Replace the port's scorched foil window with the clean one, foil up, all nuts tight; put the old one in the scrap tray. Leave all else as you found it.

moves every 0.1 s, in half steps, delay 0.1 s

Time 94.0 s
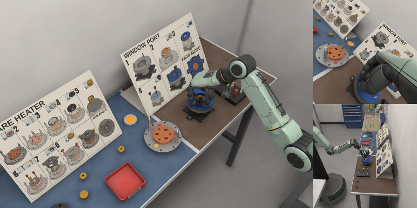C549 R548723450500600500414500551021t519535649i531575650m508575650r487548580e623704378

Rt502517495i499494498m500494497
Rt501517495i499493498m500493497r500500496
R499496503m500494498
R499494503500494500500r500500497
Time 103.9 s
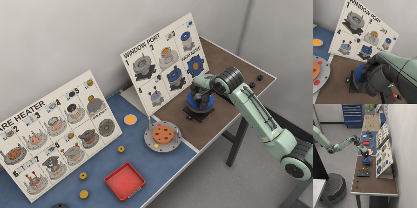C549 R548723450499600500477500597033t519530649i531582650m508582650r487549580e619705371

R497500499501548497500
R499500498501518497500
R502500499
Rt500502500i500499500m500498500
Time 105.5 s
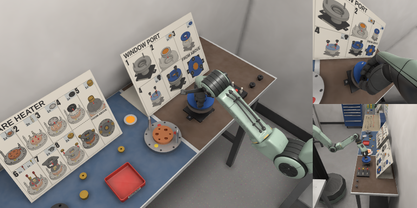C549 R548723450500600500502500600017t520538648i530574649m508574649r487549574e612702372

R501494502500424500500t501516495r500501497
R501496502499422503500
R499496503499422503500r500501497
R498496501501422502500
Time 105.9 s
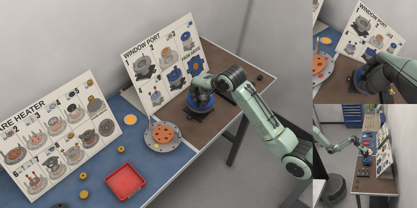C549 R548723450501600500455501589017t520538648i530574649m508574649r487550571e620705372

R498496501501422502500
R499496503499422503500i499494498r500501498
R499496503499422503500
R498496501498420501500
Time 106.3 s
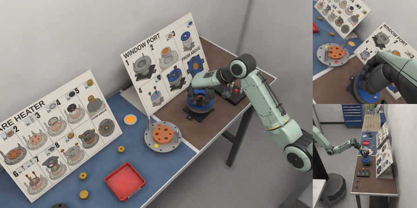C549 R548723450501600500410500543017t520537648i530574649m508574649r487551568e623704378

R498496501498418501500
R498498501498416501500
R499498503498416501500
R498498501498416501500
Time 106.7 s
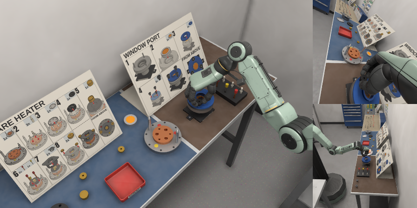C549 R548722450501600501402501482017t519538648i530574649m508574649r487551567e620697391

R500498500498416501500
R500498500498418501500
R500496500498444501500t501515496m499493497
R499494498500478500500
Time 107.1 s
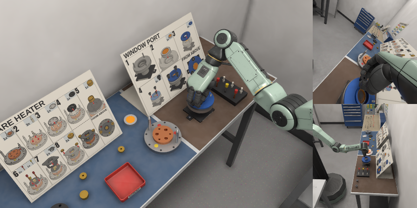C549 R548722450500600500429500430017t519538648i530574649m508574649r487551567e612684404

R499496498
hold
hold
hold
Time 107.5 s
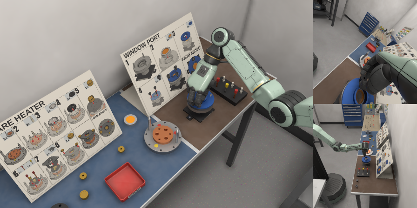C549 R548722450500600501432500426016t519538648i530574649m508574649r487551567e610681405

hold
hold
R499500498
hold
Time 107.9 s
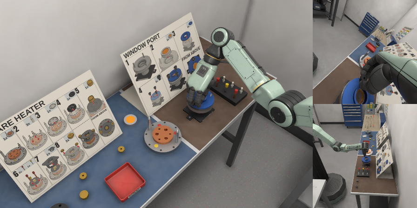C549 R548722450500600500432500426016t519538648i530574649m508574649r487551567e610681405

hold
R498484496500514500500
R499468492500528500500
R499468478500534500500
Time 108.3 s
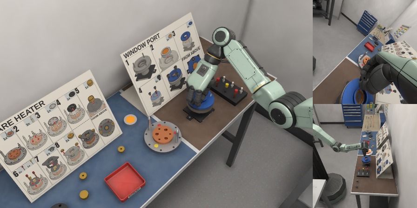C549 R547719450500600501427500432016t519538648i530574649m508574649r487551567e611682405

R502476464498534501500
R502486455498534501500
R502496451500536500500
R501502447499536498500
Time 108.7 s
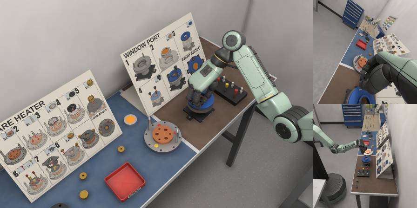C549 R548715442500600500412500453016t519538648i530574649m508574649r487551567e615691397

R501502447500534500500
R502506449500534500500
R501512454498534501500
R500524461498534501500
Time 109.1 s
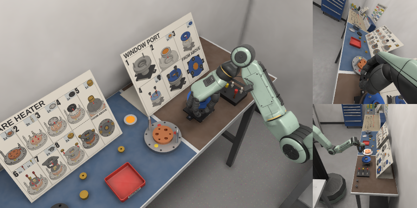C549 R548716430500600500402500479016t519538648i530574649m508574649r487551567e620700384

R501536467500534500500
R501544478500534500500
R500548485500532500500
R501550493500534500500
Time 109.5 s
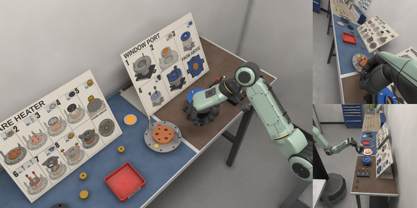C549 R548724424500600500400500505016t519538648i530574649m508574649r487551567e626707372

R501550497500534500500
R499550498501534502500
R499550498503532501500
R500550500502528499500
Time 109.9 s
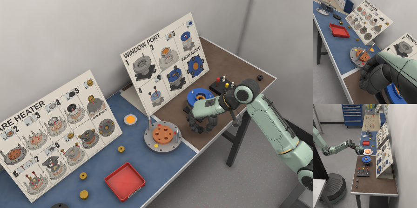C549 R548735423500600499405500531016t519538648i530574649m508574649r487551567e632711363

R500546500500522500500
R500534500500512500500
R502520499
R500510500
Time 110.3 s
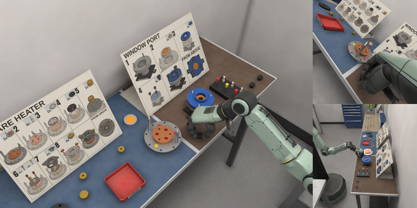C549 R548743423500600499410500543016t519538648i530574649m508574649r487551567e635713358

hold
R500500500
hold
hold
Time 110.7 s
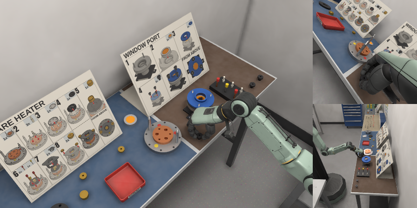C549 R548744423500600500410500543016t519538648i530574649m508574649r487551567e635713357

Rt501508498i499497499m500496498
Rt500501500i500499500m500499500
Rt500499500i500501500m500501500
hold
Rt500500499i500501500m500501500
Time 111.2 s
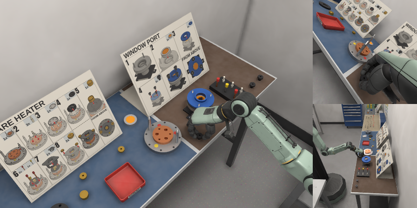C549 R548744423500600500410500543019t519537648i531575650m508575649r487551567e635713357

Rt500499500i500501500m500501500
Rt500495500i500505500m500505500r500500501
Rt500492500i500508500m500508500r500498506
Ri500506500r500497508
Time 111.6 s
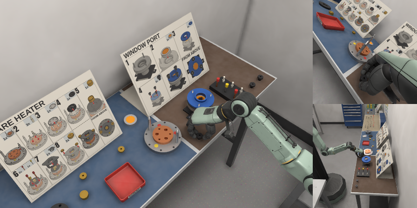C549 R548744423500600500410500543023t519535648i531577649m508577649r487551567e635713357

Rt500497500r500497508
Rr500499506
Rr500500504
R500492500r500501503
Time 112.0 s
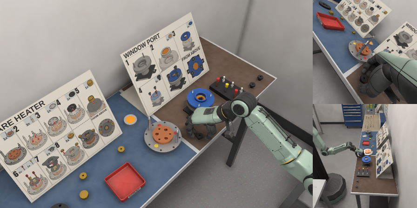C549 R548744423500600500410500543035t519529648i531583649m508584649r487548577e635713357

R500480500
R500462500r500500501
R500442500
R500430500
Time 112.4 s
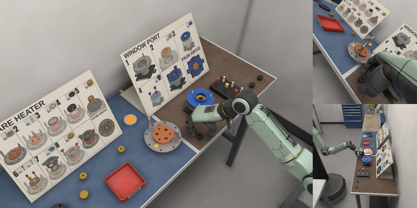C549 R548740423500600500410500543035t519529648i531583649m508584649r487549579e635712358

R500430500500500500500
R500440500
R500456500
R500476500
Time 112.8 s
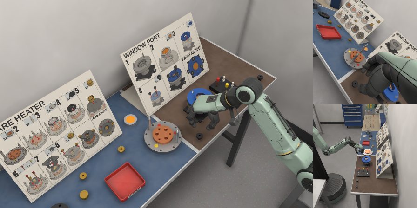C549 R548725423500600500410499543035t519529648i531583649m508584649r487548580e631711362

R498490501
hold
hold
hold
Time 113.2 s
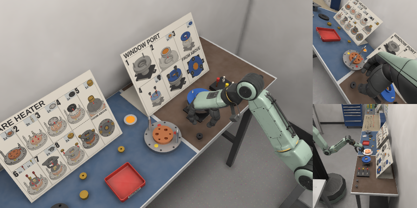C549 R548722423500600500410500543035t519529648i531583649m508584649r487548580e629710364

Rt501498501i500503501m500499500
Rt500490502i498513503m499490495
Rt500476503i495527503m499472473
Rt500466500i491533499m500472455
Rt501469497i492527496m502483455
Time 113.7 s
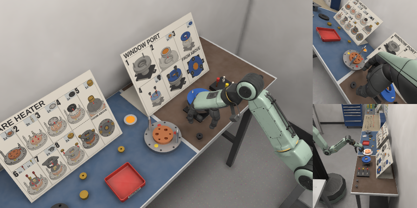C549 R548722423500600500410500543052t519512651i527604653m505562632r487548580e629710364

Ri494515496m501497472
Rt500492498m500499487
Rm500499493
hold
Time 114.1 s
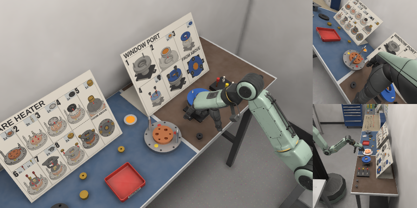C549 R548722423500600500410500543082t520487648i520625648m508553593r487548580e629710364

hold
R502484505t500502501i500492502
R503472516500498500500t500506501i500489502
R502476549500492500500t500509501i500487501
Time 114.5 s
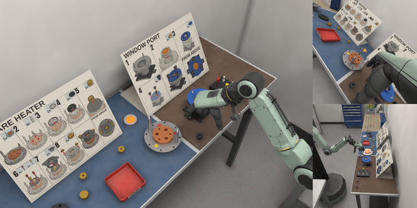C549 R548720424500600500410500543079t519488648i520621650m508553590r487548580e629710364

R504490583500488500500t500511501i500489500
R507496604500488500500t500509501i500490500
R506498609500490500500t500506499i500490497
R506500602500490500500t500505498i500490491
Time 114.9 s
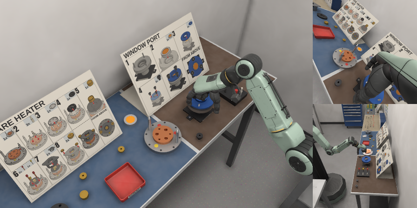C549 R549718443500600500406500535059t520501650i520605650m508553590r487548580e624705376

R507502591500488500500t500507499i500492491
R505506566503490501500t500508499i500496492
R502510539503494501500t500509495i501497493
R500508515t501510488i501498496
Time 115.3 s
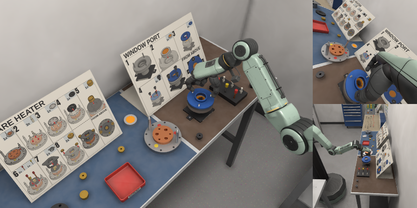C549 R550719460500600499404500527045t520509648i520595639m508553590r487548580e622698390

R500504504t501508495i500498499m500500499
Rt500506502i501494499m500500497r500500498
Rt499499500i500500499m500500499r500500501
Rt500501495i500501500m500500501r500500501
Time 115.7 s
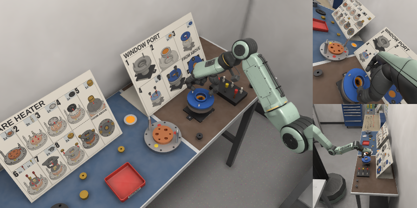C549 R550720461500600500404500527033t521519644i521590636m508553588r487548579e622697391

Rt500504495i500498500m500500499r500500499
Rt500511497i501491498m500500496r500500496
Rt500499496i500502500m500500501r500500501
Rt500499499i500501500m500500501r500500501
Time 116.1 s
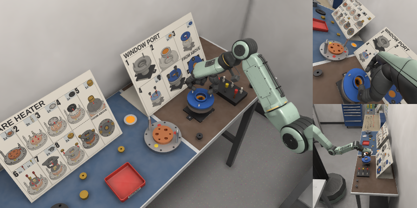C549 R550720461500600500404500527025t521525638i522586635m508553586r487548577e622697391

R500510500t500494497i499507501m500500503r500500502
R502524499
R502536499
R500538500
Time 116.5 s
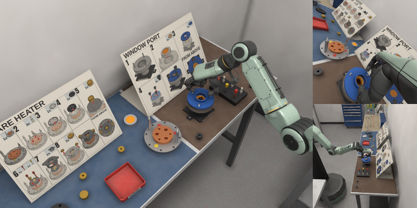C549 R551723461500600500404500527033t521520635i521593636m508552589r487548579e622698390

R500530500
R500520500t501502496i501499497
R500512500t501505494i501495494
R499506498t501505495i501495495
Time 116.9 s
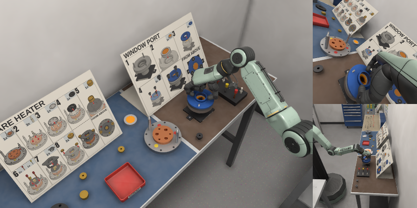C549 R551729461500600500404500527032t521521632i521592634m508553589r487548579e623699388

R499504498t501504498i501496498
R500506500t499500502i500499500
Rt499501502i500498500m500500498r500500499
R500508500t500503500i501496499m500500497r500500498
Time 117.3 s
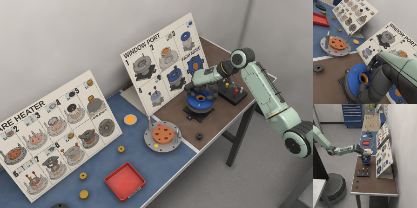C549 R551730461500600500404500527028t522523630i522588631m508553589r487548579e623699388

R500508500t501504498m500500497r500501497
Ri500497499m500500498
hold
Rt500504498m500500499r500500499
Rt500505498i500496499m500500498r500500498
hold
Rt500506498i501495499m500500498
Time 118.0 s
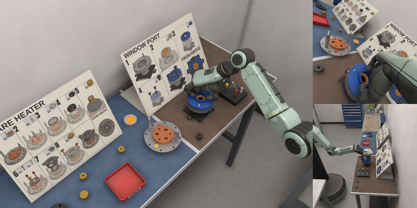C549 R551730461500600500404500527027t522524629i522588630m508553585r487549575e624700388

R498498501
R498490501t500507498i501493499m500500498r500500499
R497484499
R500480500t501509497i501491498r500501498
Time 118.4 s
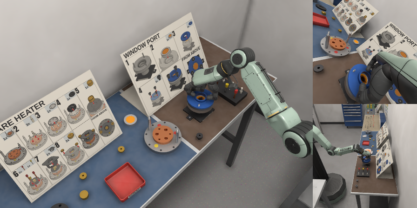C549 R551729461500600500404500527027t522524629i522588630m508553582r487549574e623699388

R500480500t501510497i501490497m500500499
R500480500
R498482501t501512496i502488496m500500498r500500499
R501480502
